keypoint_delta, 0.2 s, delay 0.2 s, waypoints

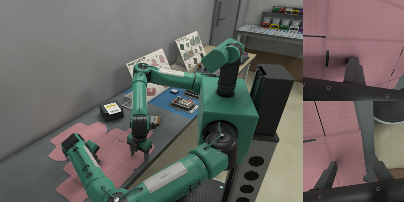R -63 784 773, -5 100 4, 83 6 -55, 70. L -266 797 758, 27 88 40, 50 -48 72, 0. Base. Camera 812, 0 52 86, 100 0 0

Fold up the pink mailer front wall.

R498508501501501501501501501 L501513501499502498499502497 B500500500
